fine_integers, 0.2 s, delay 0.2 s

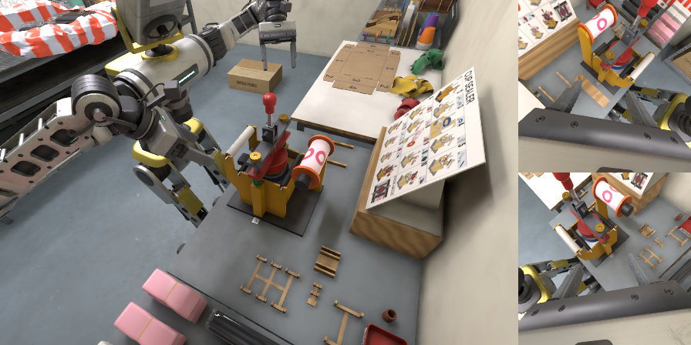R 311 -215 387, 33 52 -79, 85 -53 0, 80. L 311 214 386, 33 -52 -79, -85 -53 0, 79. Base. Camera 624 -506 749, -33 58 -74, 89 45 -5
31128,-21521,38730,-23611,-13185,-8205,7986,31132,21386,38644,23661,-13091,8227,7940,0,0,0

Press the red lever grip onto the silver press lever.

31108,-21644,38582,-23641,-13161,-8170,7986,31166,21409,38612,23666,-13090,8223,7940,3,0,0
